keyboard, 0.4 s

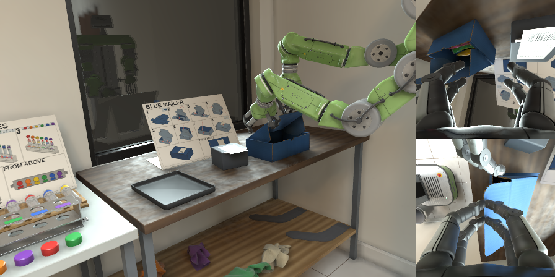R 312 210 1253, -3 100 4, -61 -5 79, 0, tips 19 -6 146, 18 4 147, -18 4 147, -18 -6 147. L 192 257 1211, 0 70 71, -99 12 -11, 76, tips 18 46 146, 18 -46 147, -18 -46 147, -18 46 146. Base. Camera 426, -2 24 97, 100 7 0

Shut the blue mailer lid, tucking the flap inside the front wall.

R> thumb 0 -6 4 index 0 9 5 middle 0 8 5 ring 0 -8 5 L> a15 f27 w21 k15 e31 j12
